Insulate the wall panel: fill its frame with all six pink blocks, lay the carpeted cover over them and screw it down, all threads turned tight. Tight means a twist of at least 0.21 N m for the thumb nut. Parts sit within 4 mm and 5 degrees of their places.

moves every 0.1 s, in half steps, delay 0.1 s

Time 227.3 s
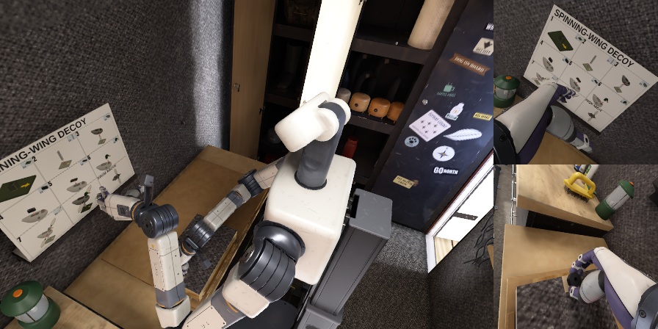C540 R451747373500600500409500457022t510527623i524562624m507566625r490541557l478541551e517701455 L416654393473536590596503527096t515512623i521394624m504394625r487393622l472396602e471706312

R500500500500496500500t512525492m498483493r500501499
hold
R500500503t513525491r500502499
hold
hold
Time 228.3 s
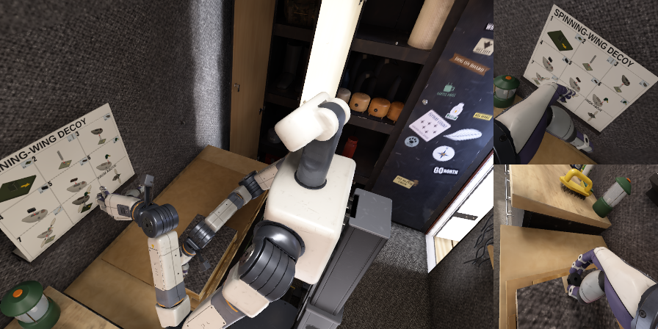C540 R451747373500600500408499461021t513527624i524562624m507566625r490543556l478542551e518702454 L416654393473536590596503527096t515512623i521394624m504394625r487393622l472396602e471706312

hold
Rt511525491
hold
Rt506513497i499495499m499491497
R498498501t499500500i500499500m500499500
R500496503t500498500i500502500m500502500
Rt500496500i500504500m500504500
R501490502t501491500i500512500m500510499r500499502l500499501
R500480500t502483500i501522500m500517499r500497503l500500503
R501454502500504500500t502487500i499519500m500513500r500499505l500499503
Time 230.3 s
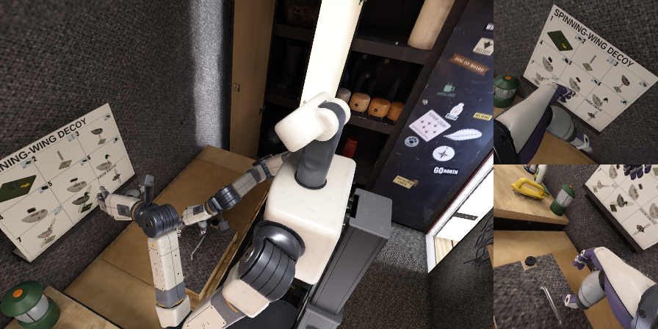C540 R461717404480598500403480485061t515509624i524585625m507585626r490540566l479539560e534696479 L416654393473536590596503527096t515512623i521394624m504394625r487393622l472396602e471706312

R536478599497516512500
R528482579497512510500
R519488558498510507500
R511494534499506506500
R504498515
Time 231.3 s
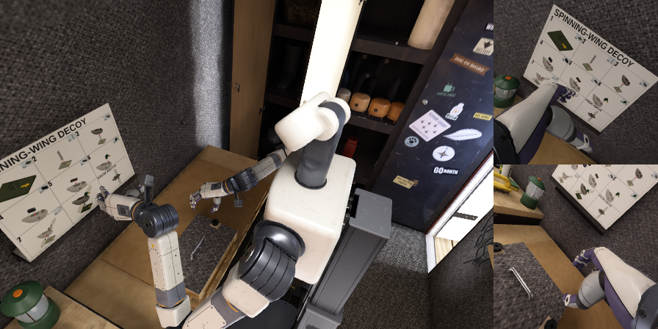C540 R469712428469595501405469499060t515509624i524585625m507585626r490540566l479539560e558687494 L416654393473536589596503527096t515512623i521394624m504394625r487393622l472396602e472706312

hold
hold
hold
hold
hold
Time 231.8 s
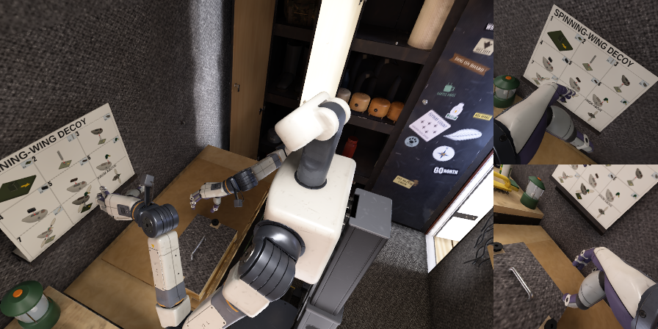C540 R469712428469595501405469499060t515509624i524585625m507585626r490540566l479539560e558687494 L416654393473536590596503527096t515512623i521394624m504394625r487393622l472396602e472706312

done
